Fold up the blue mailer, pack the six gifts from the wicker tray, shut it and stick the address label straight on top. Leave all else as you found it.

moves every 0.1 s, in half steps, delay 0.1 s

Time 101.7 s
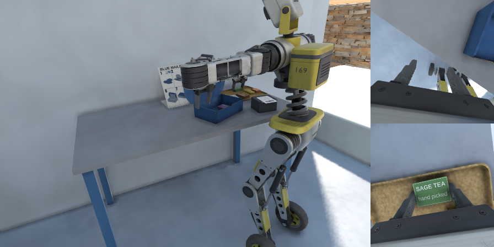C525 R592641693487594531592500540072e642560626 L513601514488599513573500569070e504545437

hold
hold
hold
hold
R500462500
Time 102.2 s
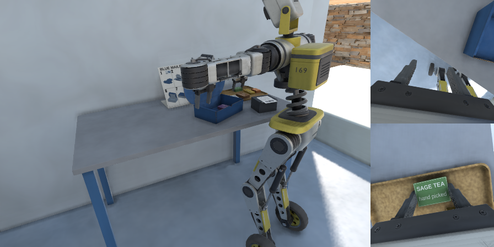C525 R592641693487594531592500540069e642560626 L513601514488599513573500569070e504545437

R500424496498498500500e531448509
R498410476496484498500e541436510
R495422447495468494500
R490448413493448493500
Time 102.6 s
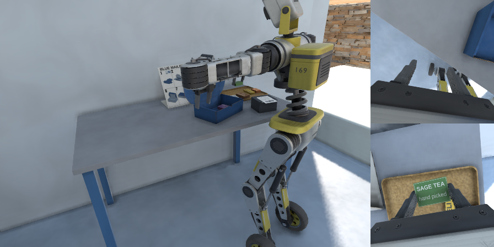C525 R591623685485595526584498554069e651549627 L513601514488599513573500569070e504545437

R488474385493434491500
R487486372493430493500
R487486370493434493500
R481486372494440495500
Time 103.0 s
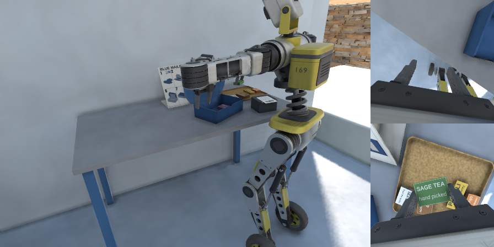C525 R589620662480597514553498585069e663545626 L513601514488599512573500569070e504545437

R475486375496446496500e510486497 Le500502500
R464486378498450496500e492482501
R456484380499454494500
R446484385497458494500
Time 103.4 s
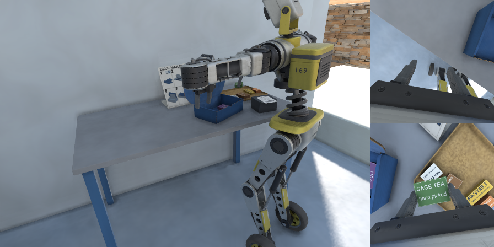C525 R582616636480598506518498598069e662542626 L514601514488599512573500569070e504545437

R437482392497462494500
R431484396496462496500
R426486399494462495500e408486500
R420486405494462497500
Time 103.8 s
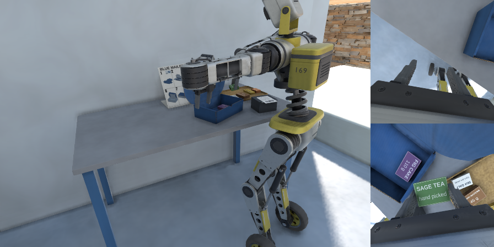C525 R568613613484599498489500599069e645540627 L513601514488598512573500569070e504545437

R416488406494462501500
R414494406492462503500
R411498410492460505500
R409504412493460511500e408516468
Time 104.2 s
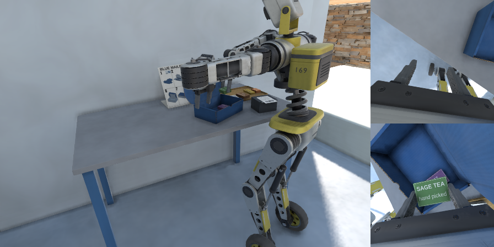C525 R549611593485598488461505592069e624542623 L513601514488599512573500569070e504545437

R409508412495460516500e417520465
R409514416496458520500e421526459
R416518424496462520500
R448512455499478514500
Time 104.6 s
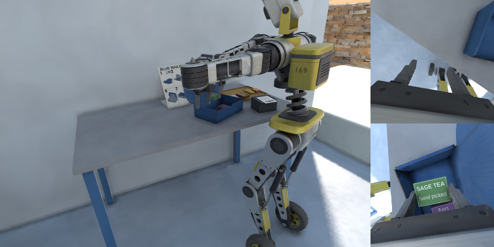C525 R528615573477595478433501574069e606547615 L513601514488599512573500569070e504545437

R481504486499492508500
hold
hold
R502546502
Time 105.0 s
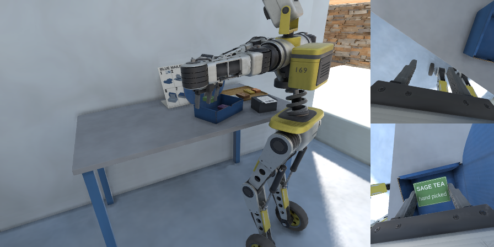C525 R527615573475594478432499573069e605549614 L513601514488599513573500569070e504545437

R504592502500500498500
R504612502e491558485
R500604502e493552483
R500576500e493540485
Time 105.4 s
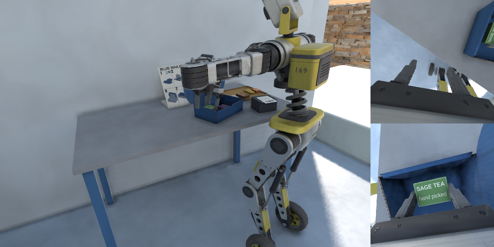C525 R528638573477595477432501573069e604560611 L513601514488599513573500569070e504545437

R500544500
R500518502
R502506500500500500514
R502504500500500498508
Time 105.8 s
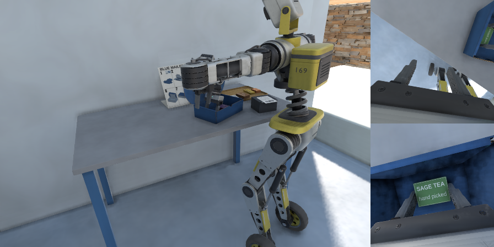C525 R528642573476594478432500573083e603563610 L513601514488598513573500569070e504545437

hold
hold
hold
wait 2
R500454500
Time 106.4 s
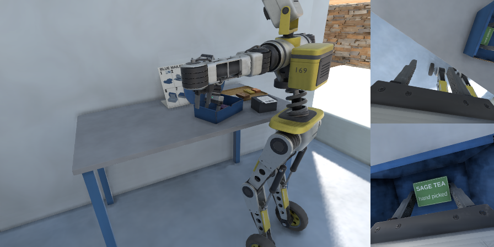C525 R528642573477595478432500573077e603563610 L513601514488599513573500569070e504545437

R500408500
R500390502e506436519
R505398506500504500500e514440519
R527422532496522496500e536452529
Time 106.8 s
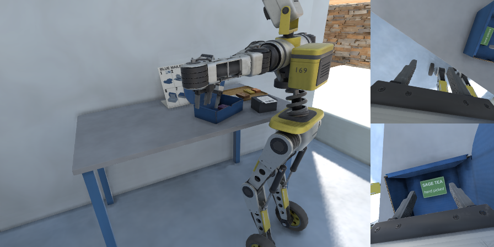C525 R528621574476595478433500574077e605551614 L513601514488599513573500569070e504545437

R553452565495542492500e565466542
R571476584495554490500e580472545
R579492589497558490500e587478540
R582500591497556490500e591486534
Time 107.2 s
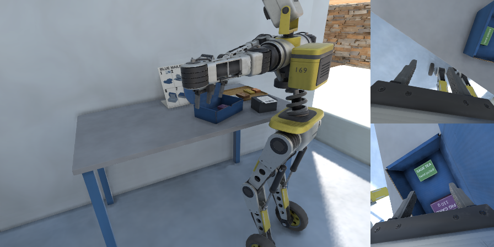C525 R542614590475596484464506593077e622545623 L513601514488599513573500569070e504545437

R584506592499556490500e588490526
R585512590499556490500e587492520
R583514589499556488500e581494513 Le500496500
R580518591497556486500e570498506
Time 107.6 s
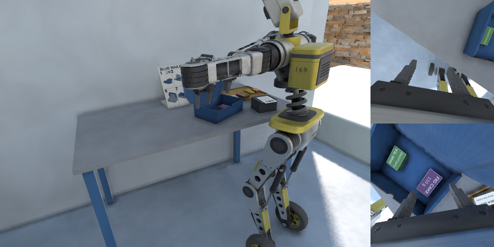C525 R560616610478597493506508599077e641543627 L513601514488599513573500569070e504544437

R578522593495558486500e564502502 Le500504500
R574522597493560483500e552504501
R572522599492560481500e536502499
R570524600494560479500
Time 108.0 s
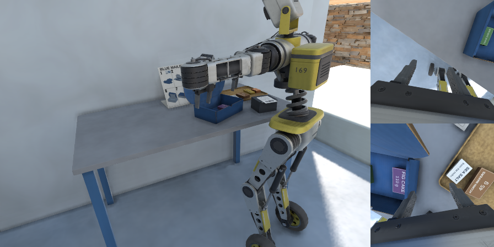C525 R579621633489599496555509583077e652544627 L513601514488598513573500569070e504545437

R567520602496560480500
R568516600502562482500
R566512594505558486500
R541508558505536492500
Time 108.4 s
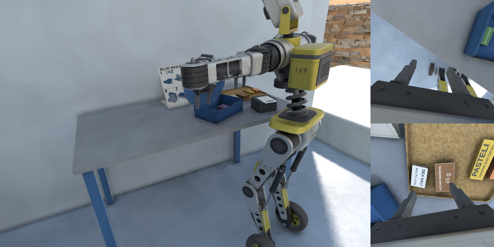C525 R591624652499600498583502555077e655546627 L513601514488599513573500569070e504545437

R514502519
hold
hold
R498500500
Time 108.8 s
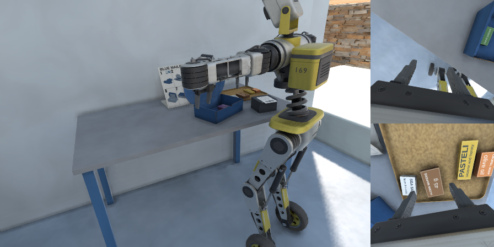C525 R593625654500600500586500551077e656546627 L513601514488599513573500569070e504545437

hold
hold
R496500500
hold
hold
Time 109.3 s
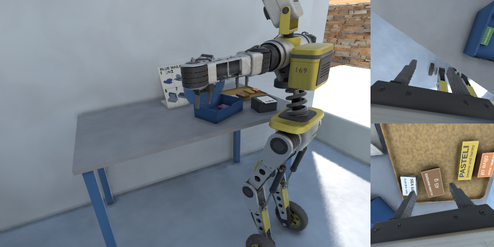C525 R593625654500600500586500551077e655546627 L513601514488599513573500569070e504545437

hold
R505530494500500500503e498504500
R509558491502498500497e496512500
R509564491
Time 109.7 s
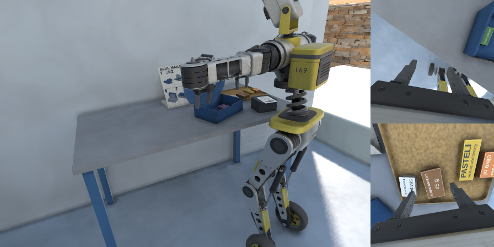C525 R594631653500600500586500551080e655547627 L513601514488599513573500569070e504544437

R505552494
R502546498
R500540500500500500504
R500524500
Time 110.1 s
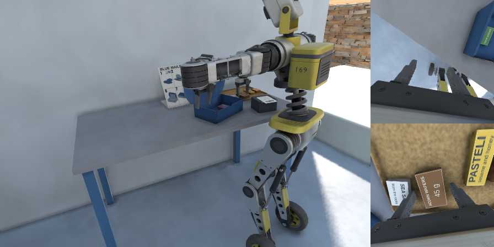C525 R594642652500600500586500552074e652552627 L513601514488599512573500569070e504544437

hold
hold
R502500500500500500468
hold
R500500500
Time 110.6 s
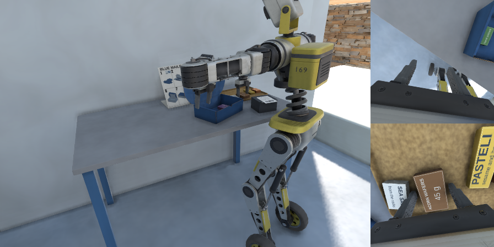C525 R594642653500600500586500552054e652553627 L513601514488599513573500569070e504544437

hold
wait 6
R502500500
hold
hold
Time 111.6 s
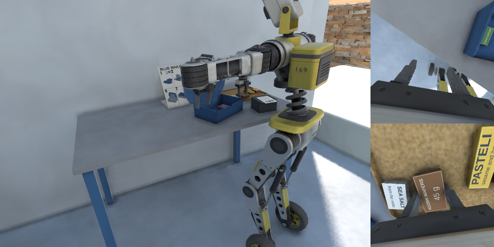C525 R595642653500600500586500552053e652553627 L513601514488599513573500569070e504544437

hold
R500464500
R500428498
R495412490500498496500
R490420473499496490500e500460502 Le500502500
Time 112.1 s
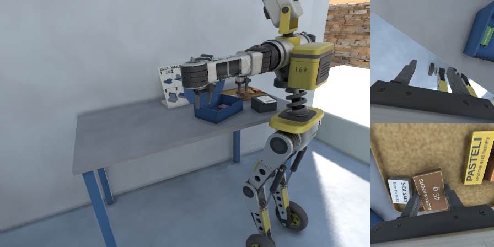C525 R594630652501600501585499552053e656547627 L514601514488598513573500569070e504544437

R479440442500492482500e474462502
R467462415500488476500
R458474404500488476500
R450474403498490480500
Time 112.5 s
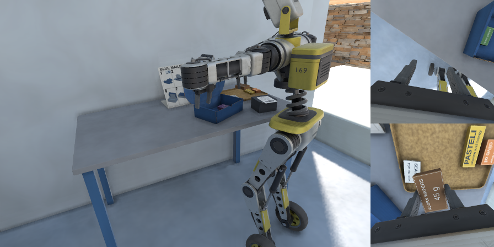C525 R588620636516599501580486558053e647541627 L513601514488599513573500569070e504545437

R444474407497492488500
R438474410496494496500e433486490
R431476414496496504500e433484486
R423478417495498510500
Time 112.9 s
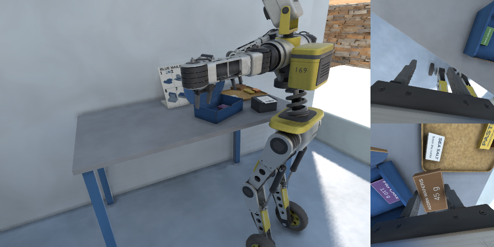C525 R576615618521598501577483562053e631539625 L513601514488598513573500569070e504545437

R417486420493498513500
R414494422490498517500
R417502420494496518500
R416508422499494516500e434506470
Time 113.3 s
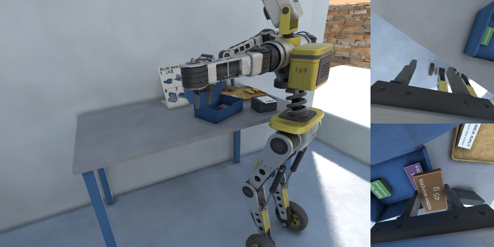C525 R559613601511599496577494564053e618541621 L513601514488599512573500569070e504545437

R416514424505492514500e427504462
R424514433509492515500e433504460
R453510458505496510500
R483504486
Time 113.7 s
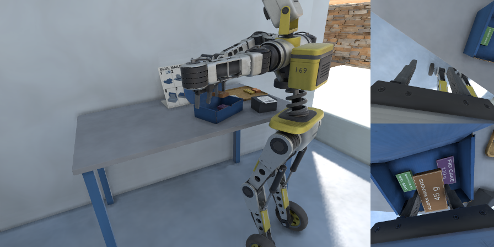C525 R541616585501600500573499568053e605541613 L513601514488598513573500569070e504545437

R498500502500500502500
hold
R502506500
R502546502
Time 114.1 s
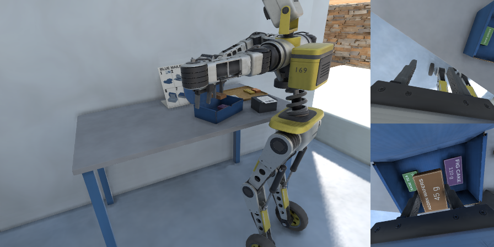C525 R541616585500600500573500568053e605542614 L513601514488599513573500569070e504545437

R500588504500498500500
R500606502
R500602500e487556485
R500576500e491540487
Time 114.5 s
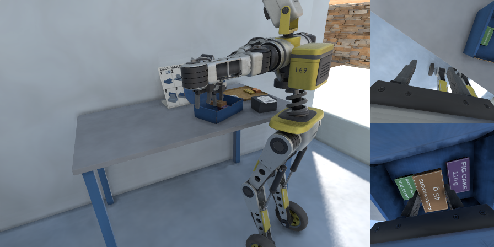C525 R541637586500600500573500569053e602554611 L513601514488599513573500569070e504545437

R500544500e493520491
R500518500e500508498
R500504500500500500514
R500500500500500500508
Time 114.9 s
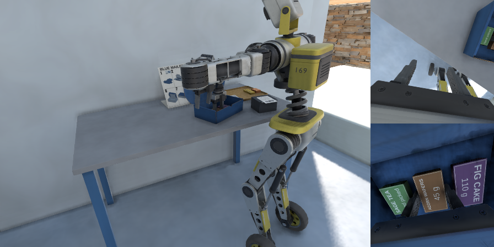C525 R541643586500600500573500569053e602557610 L514601514488599513573500569070e504545437

R500500500
hold
hold
hold
R500456500
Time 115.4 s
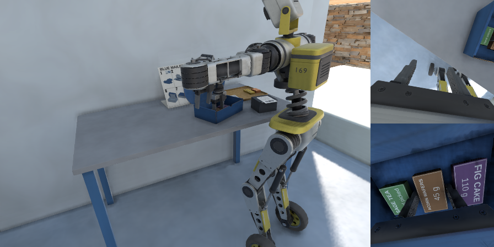C525 R541643586500600500573500569061e602557610 L513601514488599513573500569070e504545437

R500412500
R500392500
R506400505500498500526e515440513 Le498500500
R524426526498488498500e532454523
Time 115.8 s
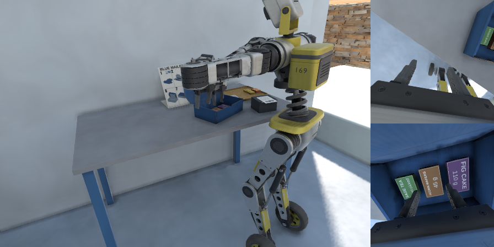C525 R542620587499600501571500570082e605545614 L513601514488599513573500569070e504545437

R546456550496474498500e557470535
R564482572494466501500
R575496583494464503500
R579502585493464507500
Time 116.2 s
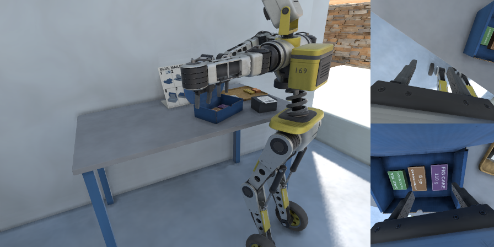C525 R554616600498600497555504583087e621542622 L513601514488599513573500569070e504545437

R577504585493466511500e614508532
R575508585491472513500e615508522
R577510585491476515500e612510510
R575512583492480517500e606514505
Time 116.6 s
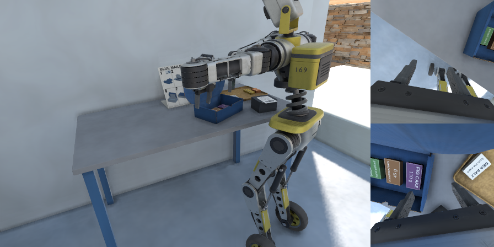C525 R573618621488599488533515593087e646544627 L513602514488599513573500569070e504545437

R575512583492484517500e599516495
R575510585493486511500e579510491
R577512587494486505500
R577512587498480498500
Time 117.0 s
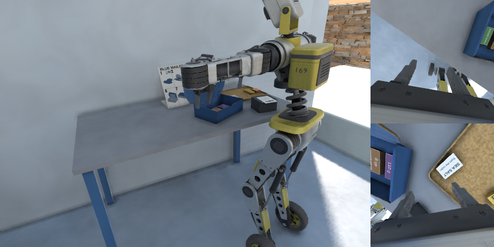C525 R590620639482597481521522595087e663547626 L513601514488599513573500569070e504545437

R581512587503474492500
R583510587509468489500
R585510590513462487500e504496498
R585508590517458489500e508494497
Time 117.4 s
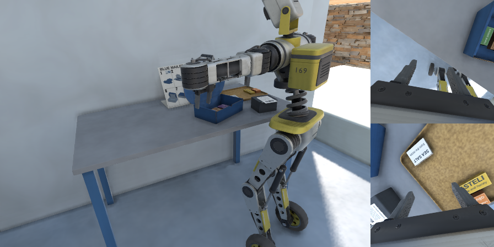C525 R605622656492598484501516599087e666548625 L513601514488598513573500569070e504545437

R585508590521456492500e514498495
R585510588523456494500e516500495
R579510583520458498500
R550506552514474499500
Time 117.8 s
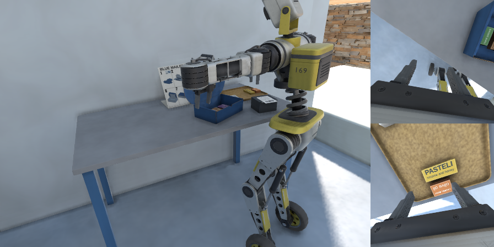C525 R623624674499600497470502595087e669548624 L513601514488598513573500569070e504545437

R517502517506490499500
hold
hold
hold
